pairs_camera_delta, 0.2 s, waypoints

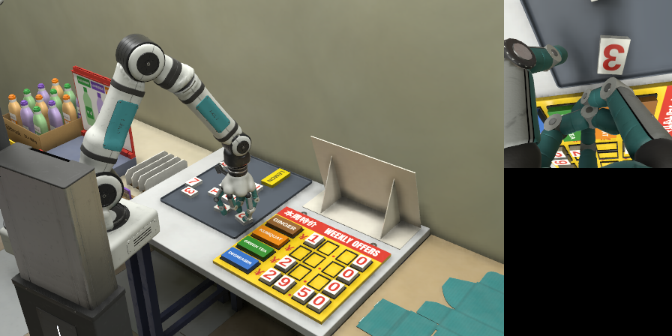R -39 141 1912, 3 86 50, 96 11 -24, 52, tips 0 -49 146, -14 4 118, 15 22 147, -15 22 147, 20 7 91. Base. Camera 1173, -4 -85 -52

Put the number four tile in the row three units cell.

position x=-28 y=-25 z=+43 rotation rx=+1.4 ry=+12.4 rz=+7.2 grip=-1 thumb thumb_x=+0 thumb_y=+0 thumb_z=+0 index index_x=-3 index_y=+2 index_z=-4 middle middle_x=+0 middle_y=+0 middle_z=+0 ring ring_x=+0 ring_y=+0 ring_z=+0 little little_x=+0 little_y=-1 little_z=+2 | base forward=+0 left=+0 turn_left=+0.0
